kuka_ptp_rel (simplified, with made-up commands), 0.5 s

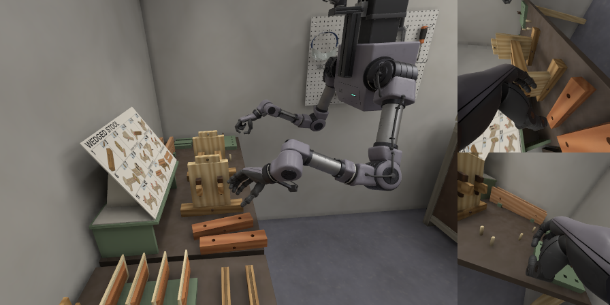R joints 1 20 115 20 -60 16, 536 -323 920, 30 19 -94, 95 -8 29, 8, tips 15 30 108, 22 63 110, 5 43 74, -11 40 66, -27 38 59. L joints 13 29 102 57 -63 -87, 595 355 929, 69 16 -71, -22 97 0, 66, tips 15 -6 124, 24 -87 125, 5 -87 125, -14 -88 122, -37 -87 109. Torso joints 624. Base. Camera 631 1068 1416, -1 -91 -40, -100 3 -5

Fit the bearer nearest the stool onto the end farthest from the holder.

R: GRIP(8.3)
L: PTP_REL {A1 -0.74, A2 -1.10, A3 -1.94, A4 -0.06, A5 1.54, A6 -2.35}
